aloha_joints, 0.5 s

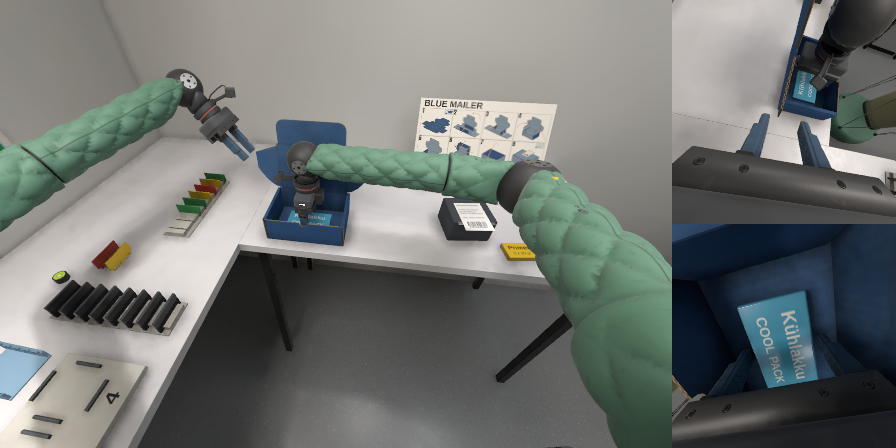R joints 76 28 -86 97 77 -88 -5, 776 -10 819, 0 0 -100, 96 -28 0, 90. L joints 79 38 -72 78 115 -84 -65, 897 152 993, -19 -59 -78, -97 25 4, 40. Torso joints 621. Base. Head -7 42. Camera 148 -9 1385, 72 -9 -68, -13 -99 0
[1.382, 0.667, -1.263, 1.367, 2.003, -1.471, -1.133, 0.37, 1.330, 0.489, -1.506, 1.698, 1.341, -1.543, -0.087, 0.82, 0.621, 0.000, 0.000, 0.000, -0.128, 0.740]

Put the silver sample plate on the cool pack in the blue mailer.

[1.382, 0.667, -1.263, 1.368, 2.003, -1.471, -1.132, 0.37, 1.365, 0.495, -1.475, 1.718, 1.379, -1.590, -0.079, 0.82, 0.621, 0.000, 0.000, 0.000, -0.127, 0.739]
